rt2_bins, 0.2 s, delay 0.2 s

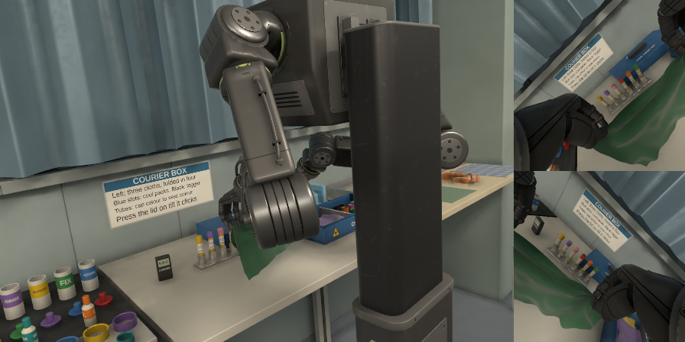R 274 -89 172, 14 0 -99, 99 0 14, 0, tips 15 37 101, 17 50 105, 3 49 104, -11 46 102, -23 47 92. L 274 94 172, 14 -1 -99, -99 3 -14, 0, tips 14 -38 102, 19 -49 105, 3 -47 104, -11 -42 103, -23 -44 92. Base. Camera -464 632 473, 76 -63 -19, -65 -75 -10

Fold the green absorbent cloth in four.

0 126 128 119 128 131 128 254 128 128 128 128 128 128 128 128 128 128 128 128 128 128 128 125 128 119 129 131 128 255 128 128 128 128 128 128 128 128 128 128 128 128 128 128 128 128 128 128
